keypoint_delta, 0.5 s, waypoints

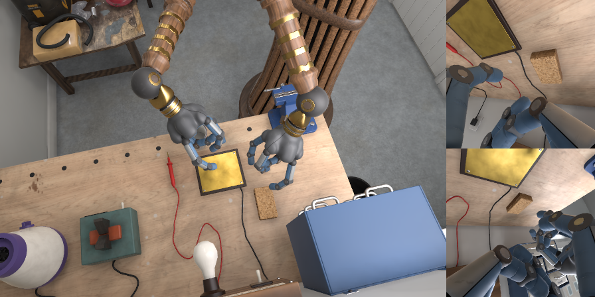R -44 831 321, 60 68 -41, 76 -64 5, 0, tips 0 34 119, 53 0 179, 0 -2 155, -53 0 179. L 100 903 275, -40 81 -43, 72 57 41, 0, tips 0 -33 117, 52 0 179, 0 7 152, -52 0 179. Camera 1047, -3 93 37, 100 3 0

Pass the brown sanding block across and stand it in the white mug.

R500500500t500501502i500500500m500494495r500500500 L497527511529501482534494466t500500502i501500501m500507495r500500500
